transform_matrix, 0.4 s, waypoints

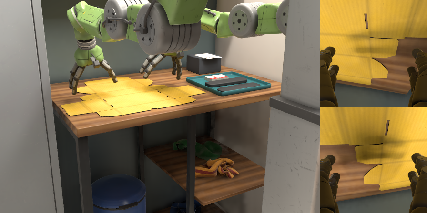R 731 -63 859, 33 18 -93, -8 98 16, 126, tips 18 -74 147, 18 74 147, -18 74 147, -18 -74 147. L 727 206 859, 33 -17 -93, 5 98 -17, 126, tips 18 74 147, 18 -74 147, -18 -74 147, -18 74 146. Base. Camera -495 560 1183, 85 -43 -32, -45 -89 -1
right matrix: -0.939 -0.076 0.334 0.731 -0.015 0.983 0.181 -0.063 -0.342 0.165 -0.925 0.859; gripper: 0.126; thumb: 0.018 -0.074 0.147; index: 0.018 0.074 0.147; middle: -0.018 0.074 0.147; ring: -0.018 -0.074 0.147
left matrix: -0.942 0.054 0.333 0.727 -0.005 0.985 -0.174 0.206 -0.337 -0.165 -0.927 0.859; gripper: 0.126; thumb: 0.018 0.074 0.147; index: 0.018 -0.074 0.147; middle: -0.018 -0.074 0.147; ring: -0.018 0.074 0.146
base: 0.000 0.000 0.000

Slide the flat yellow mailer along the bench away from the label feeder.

right matrix: -0.938 -0.076 0.338 0.743 -0.015 0.983 0.181 -0.063 -0.347 0.165 -0.923 0.841
left matrix: -0.941 0.047 0.336 0.739 -0.012 0.985 -0.170 0.219 -0.339 -0.164 -0.926 0.839; ring: -0.018 0.074 0.147
